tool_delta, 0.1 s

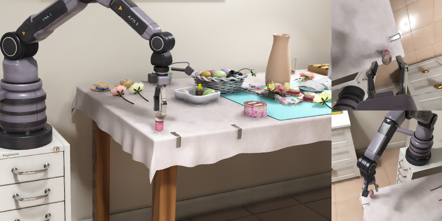R -3 406 1487, 0 100 0, 36 0 -93, 48. Camera 480, 1 27 96, 100 -3 0

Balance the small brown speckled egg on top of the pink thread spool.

R497497464500500500503
